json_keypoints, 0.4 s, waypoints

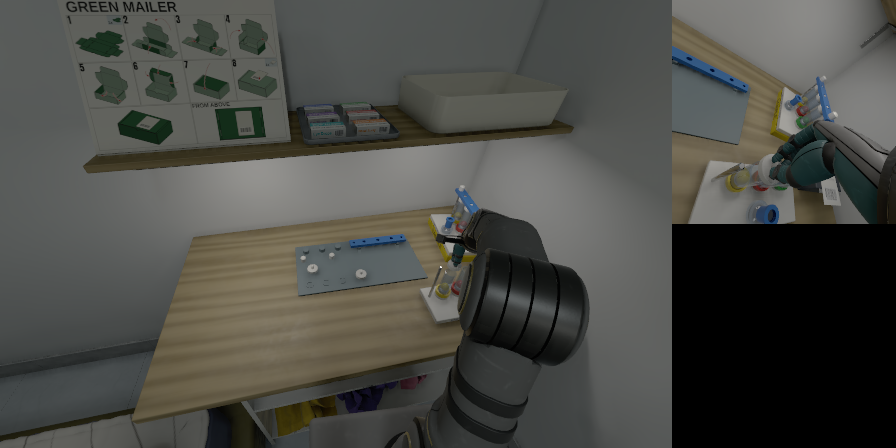R 468 -229 176, -8 4 -100, 86 -49 -9, 2, tips 12 32 105, 18 48 105, 4 46 105. Base. Camera 24 149 710, 76 -8 -64, -10 -99 0
{"arm": {"points": [477.7, -234.1, 295.1, 458.7, -223.5, 176.6, 477.8, -234.4, 174.6], "thumb": [11.7, 32.0, 104.8], "index": [18.2, 47.5, 105.5], "middle": [3.6, 45.8, 104.9]}, "base": [0.0, 0.0, 0.000]}

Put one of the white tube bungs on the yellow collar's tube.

{"arm": {"points": [477.2, -234.7, 284.4, 458.7, -224.6, 165.9, 475.9, -234.5, 164.0], "thumb": [14.7, 40.0, 102.8], "index": [17.4, 40.8, 102.9], "middle": [3.7, 43.9, 104.1]}, "base": [0.1, 0.1, 0.000]}
